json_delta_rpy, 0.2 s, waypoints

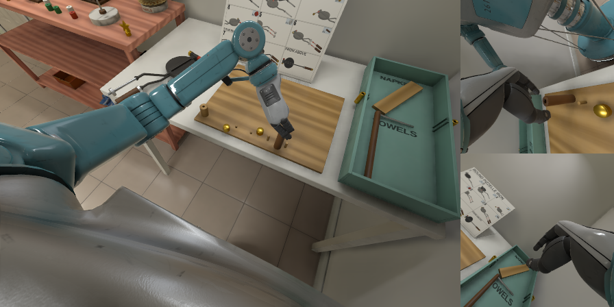R 624 -241 290, 49 11 -87, 84 19 50, 12, tips 15 28 124, 15 67 126, 6 44 74. L 492 44 112, 33 -42 -85, 79 61 0, 28, tips 14 -17 124, 15 -76 126, 7 -43 74. Base. Head 26 59. Camera 141 30 514, 46 23 -86, 45 -90 0

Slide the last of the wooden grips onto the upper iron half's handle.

{"right": {"position": {"x": -0.2, "y": -0.1, "z": 0.2}, "thumb": {"thumb_x": -0.1, "thumb_y": -0.2, "thumb_z": 0.7}, "index": {"index_x": 0.6, "index_y": -0.3, "index_z": 0.0}, "middle": {"middle_x": -0.1, "middle_y": 0.4, "middle_z": -0.1}}, "left": {"position": {"x": -0.9, "y": -0.1, "z": -14.5}, "rotation": {"roll": -2.5, "pitch": -1.8, "yaw": 0.0}, "grip": 0.21, "thumb": {"thumb_x": 1.0, "thumb_y": -8.0, "thumb_z": -1.0}, "index": {"index_x": 1.0, "index_y": 9.0, "index_z": -1.0}, "middle": {"middle_x": 0.0, "middle_y": 0.5, "middle_z": -0.7}}, "base": {"forward": 0.0, "left": 0.1, "turn_left": 0.0}}
